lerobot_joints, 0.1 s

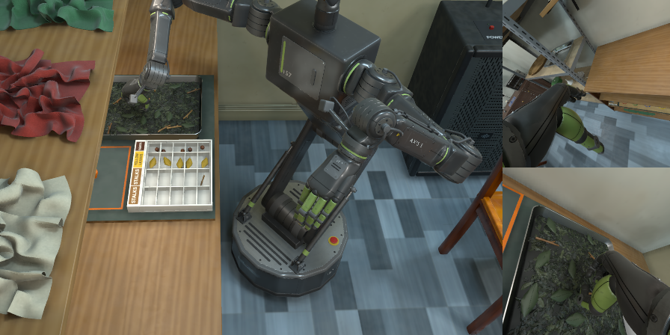R joints 100 67 -124 112 -125 89 -60, 409 -430 56, -12 -3 -99, 33 -94 -1, 7, tips 18 31 106, 18 62 108, 7 44 74, -10 40 66, -21 39 60. L joints 112 71 -74 101 85 -93 29, 462 374 384, 0 0 -100, -100 0 0, 96, tips 15 12 123, 21 -106 124, 4 -106 125, -13 -107 122, -28 -104 102. Torso joints 443. Base. Camera 1019 697 1231, -47 -44 -77, -72 69 5
{"right_j1.pos": 100.4, "right_j2.pos": 67.1, "right_j3.pos": -124.0, "right_j4.pos": 112.0, "right_j5.pos": -125.1, "right_j6.pos": 89.2, "right_j7.pos": -60.3, "right_grip.pos": 7, "right_thumb_x.pos": 17.6, "right_thumb_y.pos": 31.2, "right_thumb_z.pos": 106.1, "right_index_x.pos": 18.0, "right_index_y.pos": 62.4, "right_index_z.pos": 107.9, "right_middle_x.pos": 6.5, "right_middle_y.pos": 43.7, "right_middle_z.pos": 74.2, "right_ring_x.pos": -9.7, "right_ring_y.pos": 40.2, "right_ring_z.pos": 65.8, "right_little_x.pos": -21.4, "right_little_y.pos": 39.4, "right_little_z.pos": 59.6, "left_j1.pos": 111.8, "left_j2.pos": 71.1, "left_j3.pos": -74.0, "left_j4.pos": 100.6, "left_j5.pos": 85.5, "left_j6.pos": -92.6, "left_j7.pos": 28.8, "left_grip.pos": 100, "left_thumb_x.pos": 15.1, "left_thumb_y.pos": 12.0, "left_thumb_z.pos": 123.1, "left_index_x.pos": 21.1, "left_index_y.pos": -105.7, "left_index_z.pos": 124.2, "left_middle_x.pos": 4.0, "left_middle_y.pos": -106.2, "left_middle_z.pos": 125.3, "left_ring_x.pos": -12.5, "left_ring_y.pos": -106.9, "left_ring_z.pos": 121.5, "left_little_x.pos": -28.1, "left_little_y.pos": -104.4, "left_little_z.pos": 102.2, "t1.pos": 442.8, "forward.pos": 0.0, "left.pos": 0.0, "turn_left.pos": 0.0}

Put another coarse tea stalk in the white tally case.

{"right_j1.pos": 100.6, "right_j2.pos": 75.2, "right_j3.pos": -124.0, "right_j4.pos": 109.2, "right_j5.pos": -130.3, "right_j6.pos": 83.8, "right_j7.pos": -63.2, "right_grip.pos": 7, "right_thumb_x.pos": 17.7, "right_thumb_y.pos": 30.9, "right_thumb_z.pos": 106.3, "right_index_x.pos": 18.0, "right_index_y.pos": 62.3, "right_index_z.pos": 107.8, "right_middle_x.pos": 6.5, "right_middle_y.pos": 43.7, "right_middle_z.pos": 74.4, "right_ring_x.pos": -9.8, "right_ring_y.pos": 40.4, "right_ring_z.pos": 65.4, "right_little_x.pos": -21.2, "right_little_y.pos": 39.4, "right_little_z.pos": 59.6, "left_j1.pos": 111.8, "left_j2.pos": 71.0, "left_j3.pos": -73.9, "left_j4.pos": 100.5, "left_j5.pos": 85.5, "left_j6.pos": -92.6, "left_j7.pos": 28.8, "left_grip.pos": 100, "left_thumb_x.pos": 15.1, "left_thumb_y.pos": 12.0, "left_thumb_z.pos": 123.1, "left_index_x.pos": 21.1, "left_index_y.pos": -105.7, "left_index_z.pos": 124.2, "left_middle_x.pos": 4.0, "left_middle_y.pos": -106.2, "left_middle_z.pos": 125.3, "left_ring_x.pos": -12.5, "left_ring_y.pos": -106.9, "left_ring_z.pos": 121.5, "left_little_x.pos": -28.1, "left_little_y.pos": -104.4, "left_little_z.pos": 102.2, "t1.pos": 443.0, "forward.pos": 0.0, "left.pos": 0.2, "turn_left.pos": 0.0}
